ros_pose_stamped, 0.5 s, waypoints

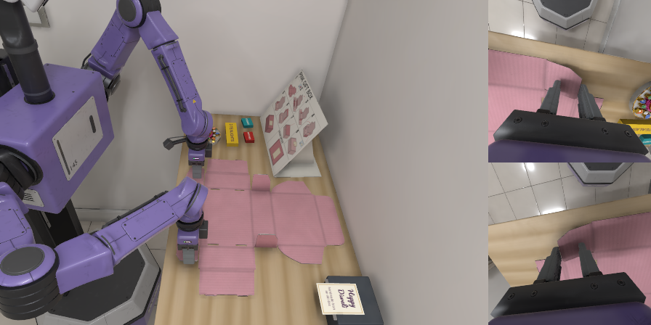R 475 -164 40, 2 -7 -100, -20 98 -7, 35. L 413 145 40, -1 8 -100, -20 98 8, 35. Base. Camera 623 -639 840, -5 73 -68, 98 16 10
right_pose: {position: {x: 0.4746, y: -0.1642, z: 0.0405}, orientation: {x: -0.100, y: 0.994, z: -0.036, w: 0.004}}
right_gripper: {position: 0.0355}
left_pose: {position: {x: 0.4128, y: 0.1454, z: 0.0395}, orientation: {x: 0.098, y: -0.994, z: -0.038, w: 0.002}}
left_gripper: {position: 0.0355}
base: {forward: 0.0000, left: 0.0000, turn_left: 0.000}

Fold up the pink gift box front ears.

right_pose: {position: {x: 0.4750, y: -0.1677, z: 0.0185}, orientation: {x: -0.099, y: 0.992, z: 0.077, w: -0.009}}
right_gripper: {position: 0.0352}
left_pose: {position: {x: 0.4111, y: 0.1481, z: 0.0191}, orientation: {x: 0.098, y: -0.992, z: 0.074, w: -0.007}}
left_gripper: {position: 0.0353}
